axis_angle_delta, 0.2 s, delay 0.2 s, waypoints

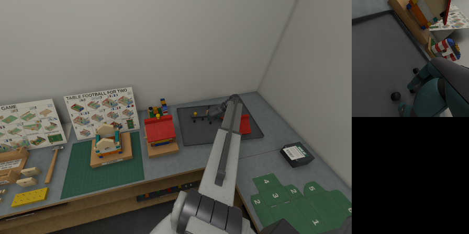R 522 -554 48, 22 -12 -97, 51 86 1, 14, tips 15 24 122, 15 70 123, 6 36 87, -9 31 78, -18 32 70. Base. Head -36 46. Camera 19 122 912, 56 -40 -72, -58 -81 0

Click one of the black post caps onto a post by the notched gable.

position: -0.8 0.0 0.6; rotation: 0.24 0.26 -0.94 13.7; gripper: 1.4; thumb: 0.0 0.0 0.0; index: -0.1 0.0 0.0; middle: 0.0 0.0 0.0; ring: 0.0 -0.1 0.0; little: 0.0 0.1 0.0
base: 0.0 0.0 0.0
head: 0.1 0.1
